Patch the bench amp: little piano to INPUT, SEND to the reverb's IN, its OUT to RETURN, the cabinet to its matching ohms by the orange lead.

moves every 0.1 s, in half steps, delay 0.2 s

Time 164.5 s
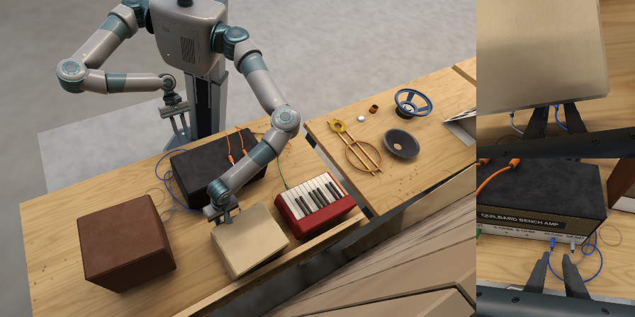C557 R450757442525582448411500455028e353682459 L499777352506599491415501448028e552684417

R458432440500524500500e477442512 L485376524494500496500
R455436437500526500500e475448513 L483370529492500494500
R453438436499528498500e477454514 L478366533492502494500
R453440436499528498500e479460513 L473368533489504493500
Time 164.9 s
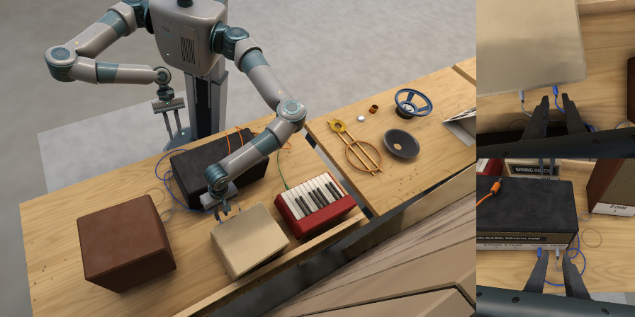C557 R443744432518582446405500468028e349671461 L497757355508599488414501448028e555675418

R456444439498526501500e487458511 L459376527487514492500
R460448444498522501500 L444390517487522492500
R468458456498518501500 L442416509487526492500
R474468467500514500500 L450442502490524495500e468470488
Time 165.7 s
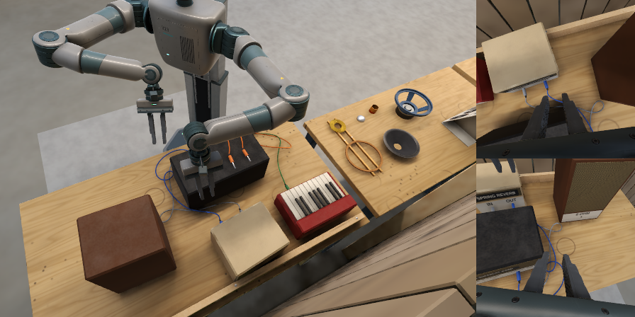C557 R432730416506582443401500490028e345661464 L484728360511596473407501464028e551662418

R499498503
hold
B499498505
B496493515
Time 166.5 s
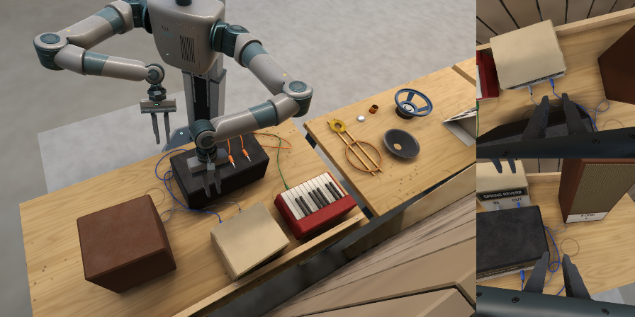C557 R439731419510582444402500482028e348661460 L494728366513596474409501458028e557662429

B486470564
B485467571
B484464576
B483462579
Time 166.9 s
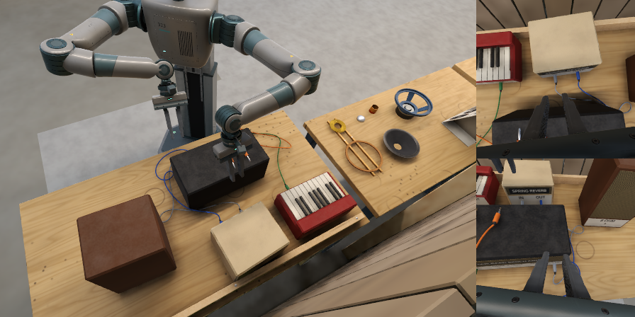C557 R453730428520582446406500465028e357661452 L517728386518596477418501442028e568662459

B482461581
B483462582
B483462581
B484463578
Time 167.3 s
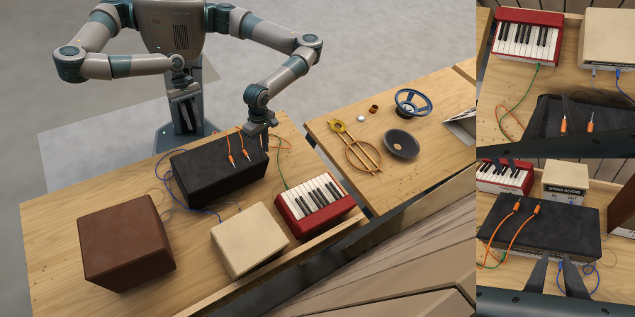C557 R472730446534582453419500441028e371661444 L544728422523596482437501423028e574662500

B484465573
B486468567
B487472560
B489476552
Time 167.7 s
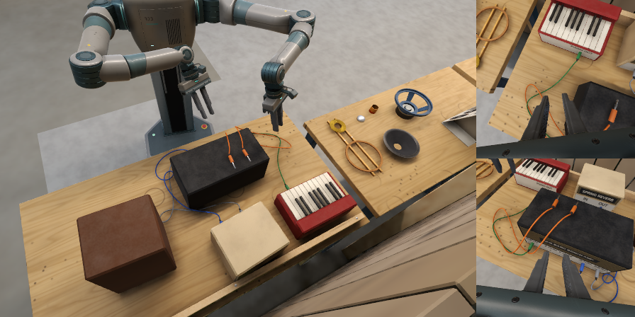C557 R481730460542582461431500427028e385661439 L557728450526596487452501412028e571662538

B490481543
B492485532
B495490521
B498496510
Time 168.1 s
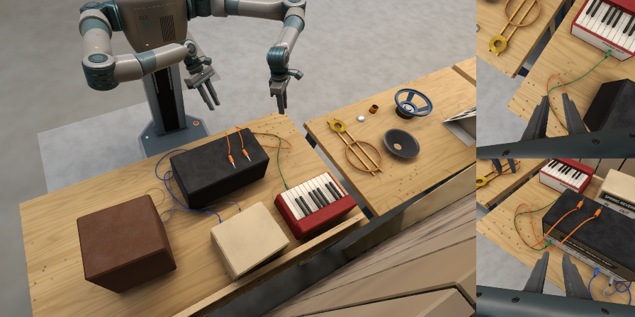C557 R487730471546582466441500419028e394661438 L563728472527596490464501407028e565662561

hold
hold
hold
hold
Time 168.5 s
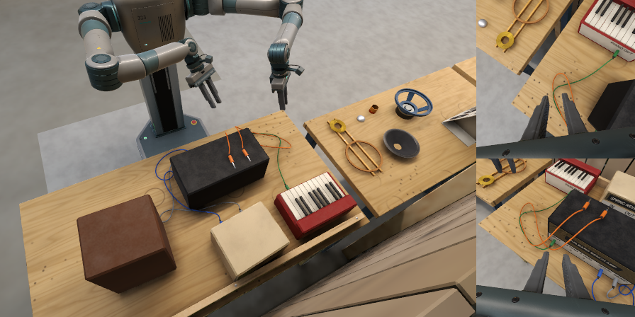C557 R488731473547582467443500418028e395661438 L564728474527596491466501406028e564662564

hold
hold
hold
hold
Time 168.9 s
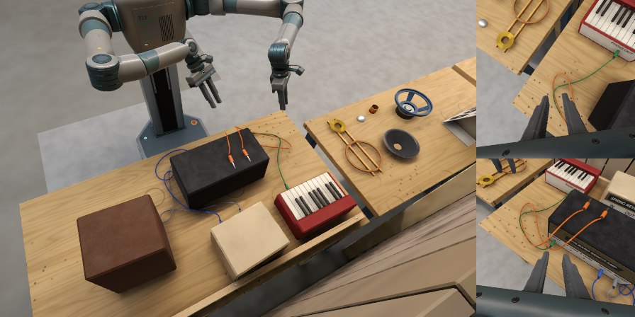C557 R487730473547582467443500418028e395661438 L564728474528596491466501406028e564662564

hold
hold
hold
R500498483500506500500 L488496489499508496500
R508500461500512500500 L479498476497516492500
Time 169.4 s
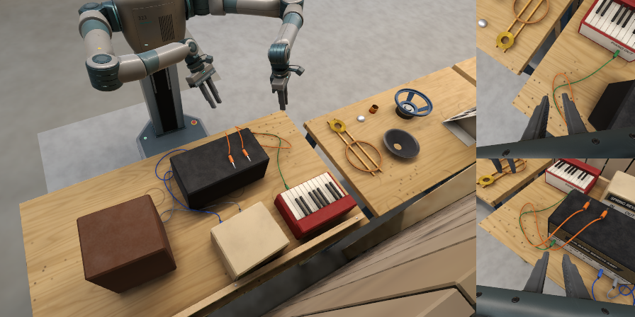C557 R487730473547582467443500418028e395661438 L564728474527596491466501406028e564662564

R515502438500522500500 L467498459494528489500
R520504421500526500500 L461498448494534487500
R522504410499530498500e507508502 L456498441491538486500
R523502406499532498500 L454498440488540485500
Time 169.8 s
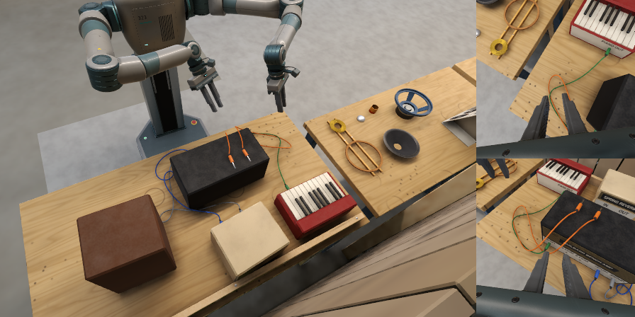C557 R490731464543582463434500424028e395662438 L560728468531594485453501412028e563662560

R524502403499534498500 L454496440488542485500
R524502403499534498500 L451496438487542487500
R524502403497534499500 L451496438487542487500
R524502403497534499500 L453498438485542488500e493506479
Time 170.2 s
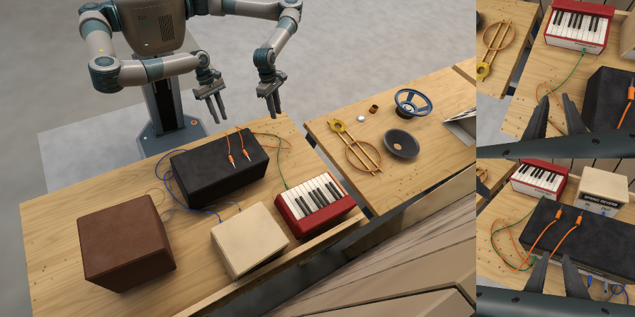C557 R495732447535582455421500439028e397664438 L552728457533590471433501426028e562662556

R521502408498532501500e530510513 L454498440486542490500
R520502417499528498500e530508513 L457496443486538490500
R515500432499522498500 L463496454487532494500
R510500450499518498500 L471498465490524495500
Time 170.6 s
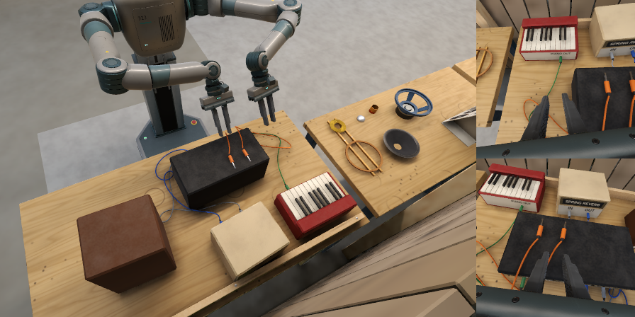C557 R499733430525582449410500456028e402665440 L545728446530585456417501445028e561663553

R505500471 L481498481493514498500
hold
hold
R496496501
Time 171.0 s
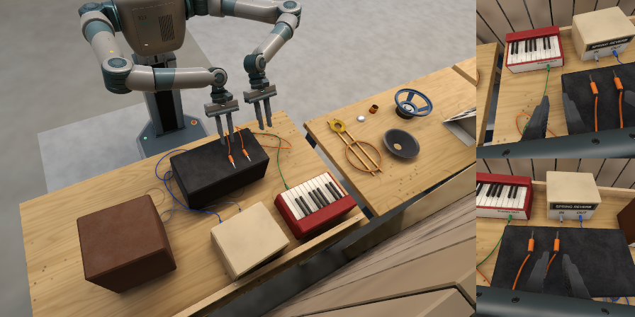C557 R501733423521582447407500463028e404666441 L541728441527582449411500454028e561665552

hold
hold
hold
R505512484
R511526464
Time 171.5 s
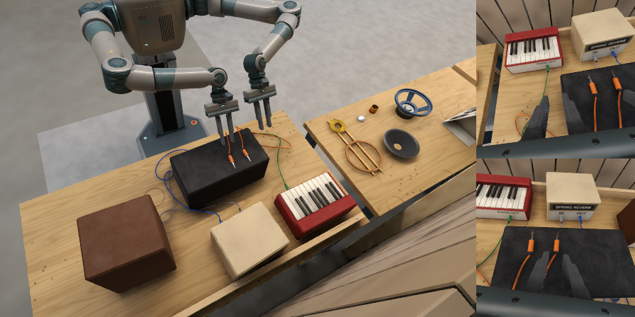C557 R501733423522582447407500463028e404666441 L541728442526582449411500454028e561665552

R517540450
R516544448498498501500
R513546458
R507544472
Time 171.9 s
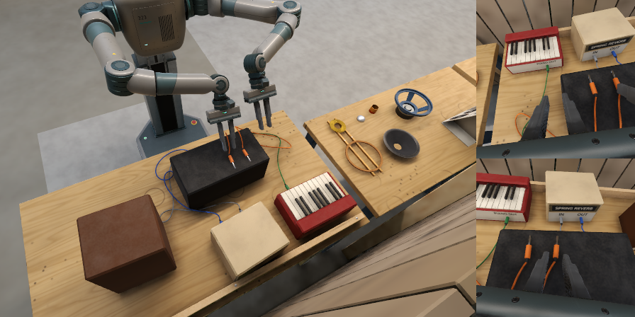C557 R504739416521582447407500463028e406671442 L541728442527582449411500454028e561665552

R502534487 L496496501
R498518494
R498506501
hold
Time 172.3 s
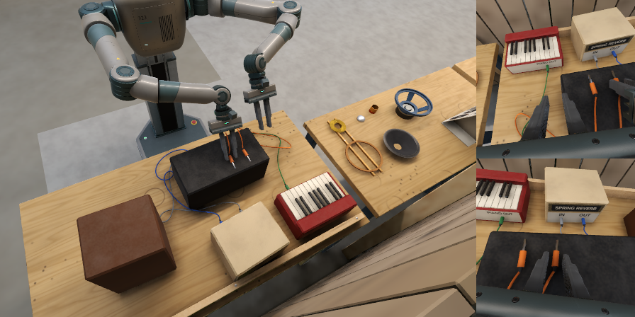C557 R506746412521582446407499462028e407675442 L541728442527582449411500454028e561665552

hold
R496498501500500500472
hold
hold
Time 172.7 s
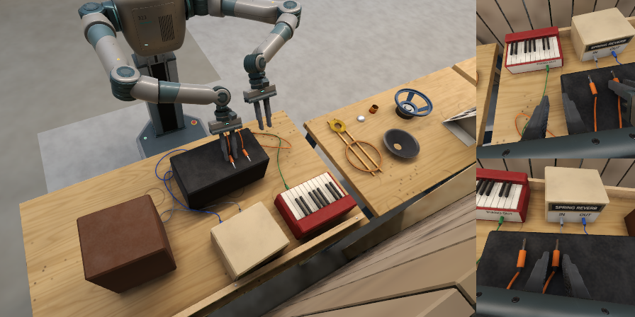C557 R506746412522582446407499462024e407675443 L541728441527582449411500454028e561665552

hold
R496494501
R494474506
R487452513
R468436524
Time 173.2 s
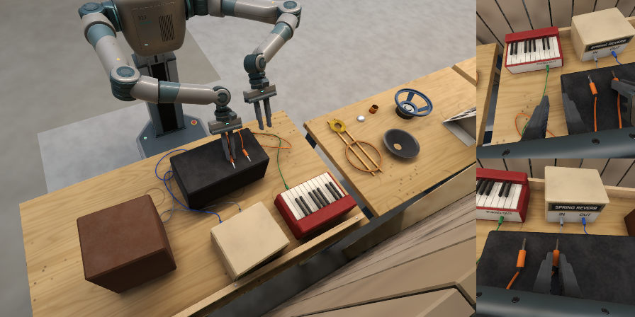C557 R506745412521582446407499462013e407675442 L541728441527582449411500454028e561665552

R443438532
R416454539502498499500
R395476545502496499500e414470466 L494498500
R383490547e404480465 L484500495
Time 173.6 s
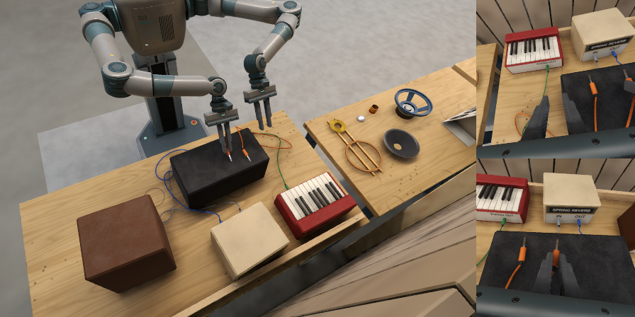C557 R498735417522581446408500462013e399668439 L541728442526582449411500454028e561665552

R377496549501498502500e407484470 L468504488
R379498548501498502500e409492474 L451508481
R378502546501496502500e406492477 L437512475
R376510540 L426516470
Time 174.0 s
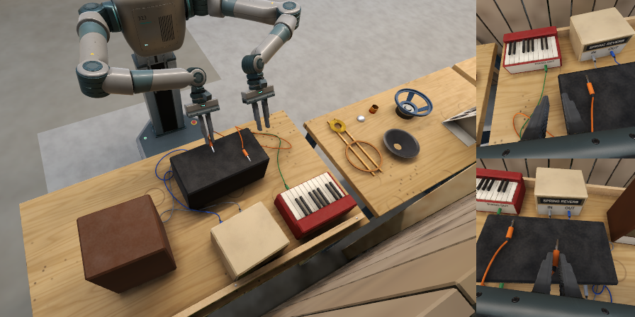C557 R478734425524581447409500459013e382664433 L537729440526582449411500454028e559665549

R374518535503496501500 L421516468
R376530526503496501500 L424516469
R379540516501496502500 L431512471
R384550508501496502500e394532494 L443510477e470504451
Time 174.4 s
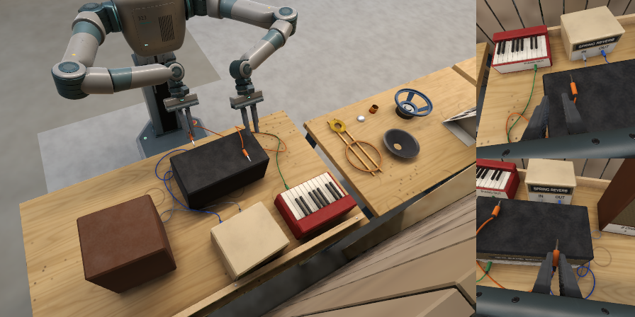C557 R457737431525581447410500457013e365665430 L525732434527582449411500454028e554666538

R394556500501496502500e398536499 L456508483500498500500
R414550496e410532501 L474504492
R435542497501498502500e431528503
R463524498e458516502
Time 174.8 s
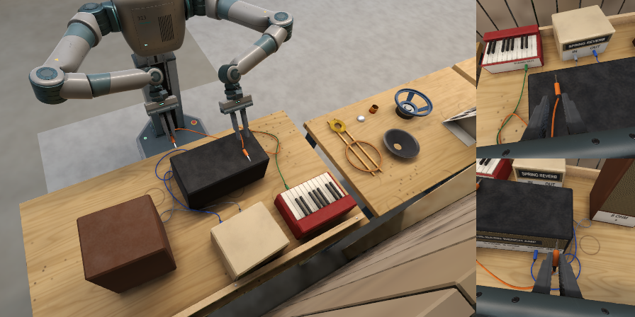C557 R438746431526582448411500455013e347671429 L516734430527582449412500453028e550667531

Re481510500
R496502501
hold
hold
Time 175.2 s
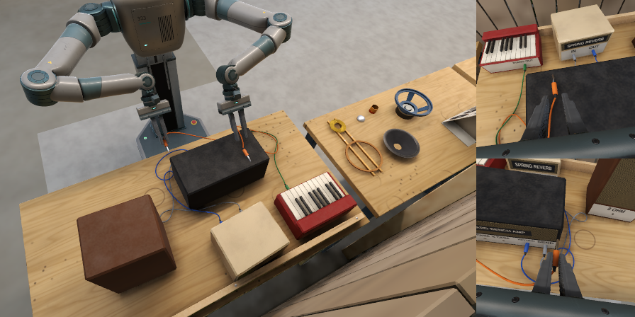C557 R433749430526582449411500454013e342674430 L516734430527582449412500453028e550667531

R499498503
hold
L501498504
R501498504
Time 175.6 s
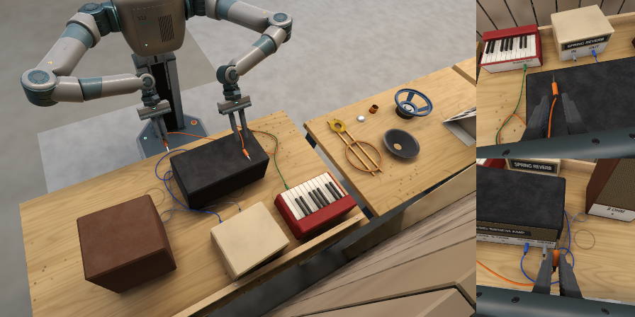C557 R433749430526582449411499454013e342674430 L516734430527582449412500453028e550667531

L501498504
hold
hold
L506510487
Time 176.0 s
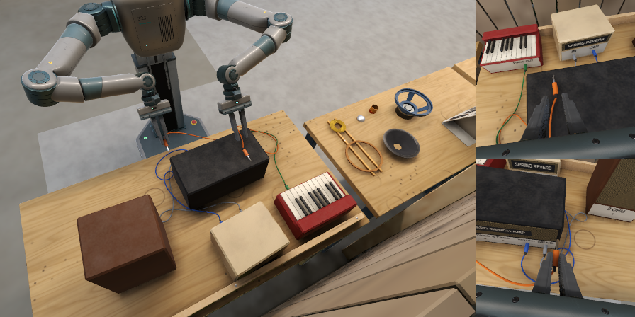C557 R433749430526582449411499454013e342674430 L516734430527582449412500453028e550667531

L516522471
L522536461
L524542458
L518546466
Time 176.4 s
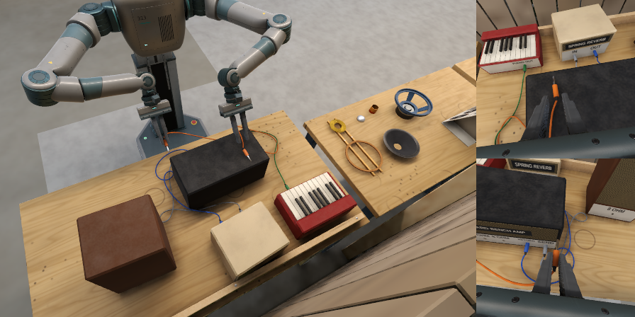C557 R433749430526582448411499454013e342674430 L518737426527582449412500453028e549669529

L512542479
L505530490
L501518497e496508495
hold
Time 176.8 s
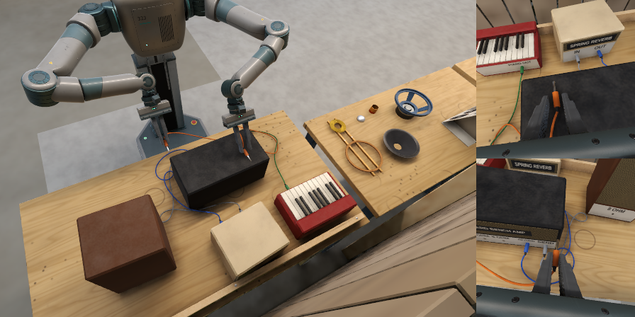C557 R433749430526582449411499454013e342674430 L521745421527582450412500453028e548674527

hold
hold
L499498503500500500472
hold
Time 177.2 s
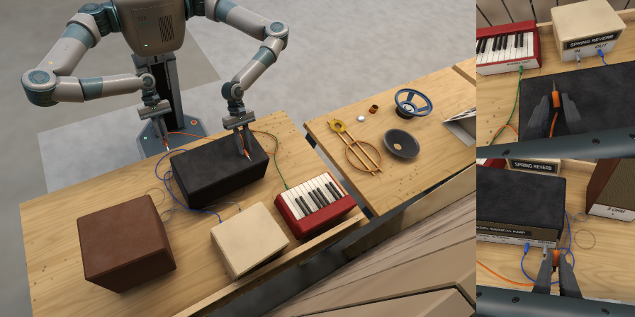C557 R433749430526582449411499454013e342674430 L521746421527582449412500453028e547674526

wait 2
L499494503
L496480508
L493464515
L490450520
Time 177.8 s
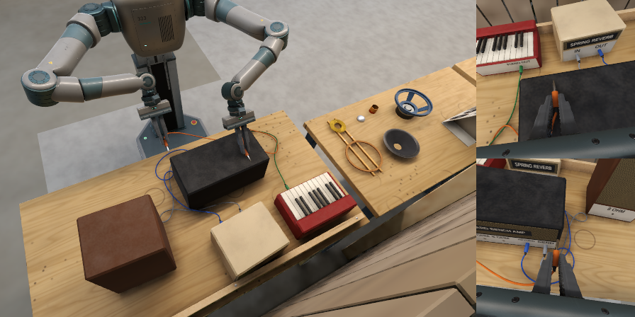C557 R433749430526582449411499454013e342674430 L521746421527582449412500453013e547674527

L491446522
L493460515
hold
hold
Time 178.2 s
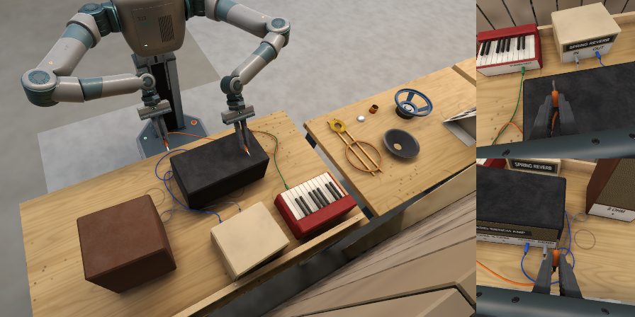C557 R433749430526582449411499454013e342674430 L520738424527582449412500453013e549669529

hold
L499498503
R497498503 L496496506
R491502499 L479496524
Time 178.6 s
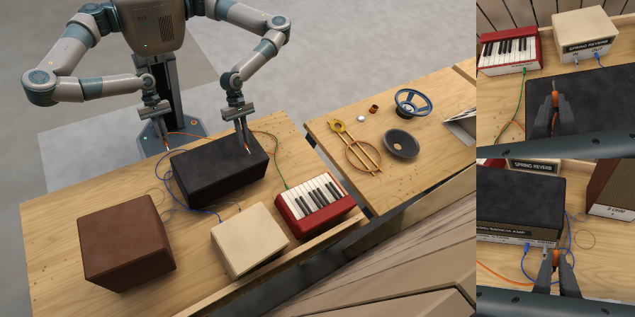C557 R433749430526582449411499454013e342674430 L520737424527582449412500453013e549669529

R482510496 L458496544
R473518490e470508504 L433496570e501492502
R466522486499500498500e463512509 L415494586e497492497
R461526484499502498500e456514507 L406494596500498500500e493490492
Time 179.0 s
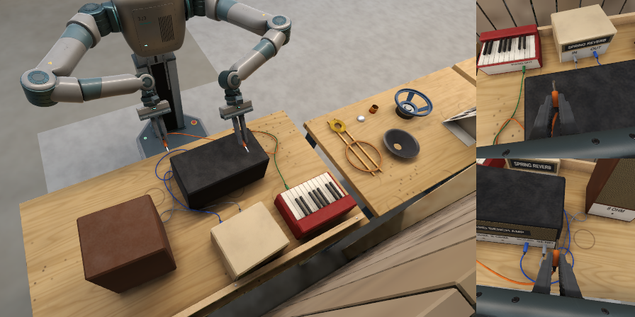C557 R432751430526582449411499454013e339675430 L515737429527582449412500453013e549669530

R454530482 L402494597e488492485
R452532478500502500500 L400500598e483496476
R452534476500502500500 L399508594e472504463
R452534472 L401532582e464524451
